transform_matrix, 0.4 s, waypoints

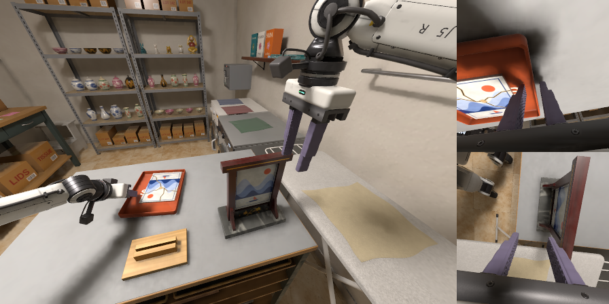R 477 -104 334, 0 0 -100, 94 34 0, 55. L 553 502 25, 60 14 -79, -22 98 0, 27. Base. Head 8 33. Camera 158 12 547, 83 11 -55, 14 -99 0
right matrix: -0.339 0.941 0.004 0.477 0.941 0.339 0.002 -0.104 0.000 0.005 -1.000 0.334; gripper: 0.055
left matrix: -0.767 -0.221 0.602 0.553 -0.174 0.975 0.136 0.502 -0.617 0.000 -0.787 0.025; gripper: 0.027
base: 0.000 0.000 0.000
head: 0.138 0.579

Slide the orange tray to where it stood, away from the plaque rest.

right matrix: -0.340 0.940 0.006 0.477 0.940 0.340 0.002 -0.104 0.000 0.006 -1.000 0.334
left matrix: -0.767 -0.222 0.602 0.553 -0.174 0.975 0.137 0.502 -0.617 0.001 -0.787 0.025; gripper: 0.021
head: 0.136 0.580
